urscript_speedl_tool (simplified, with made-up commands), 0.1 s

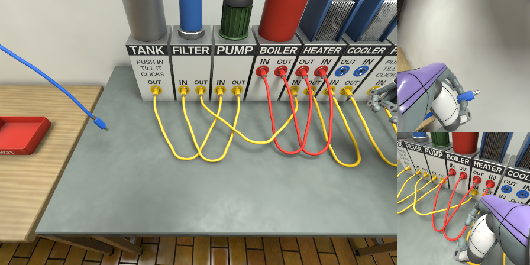R 403 309 282, -42 87 -26, -17 20 96, 16, tips 17 25 107, 17 68 108, 6 43 74, -10 40 66. L -315 -103 438, 41 42 81, 89 0 -45, 2, tips 18 -34 106, 18 -58 108, 6 -45 62, -10 -43 56. Base. Head 0 52. Camera 500, 0 79 62, 100 0 0

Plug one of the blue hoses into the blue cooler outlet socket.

right: speedl(in_tool([0.000, 0.000, 0.000, 0.00, 0.00, 0.00]), a=5)
right: rq_move(214)
right: set_thumb([0.000, 0.000, 0.000])
right: set_index([0.000, 0.000, 0.000])
right: set_middle([0.000, 0.000, 0.000])
right: set_ring([0.000, 0.000, 0.000])
left: speedl(in_tool([0.069, 0.001, -0.032, -0.08, -0.18, 0.04]), a=5)
left: rq_move(255)
left: set_thumb([0.000, 0.000, 0.000])
left: set_index([0.000, 0.000, 0.000])
left: set_middle([0.000, 0.000, 0.000])
left: set_ring([0.000, 0.000, 0.000])
set_base([0.000, 0.000, 0.00])
set_head([0.00, 0.00])
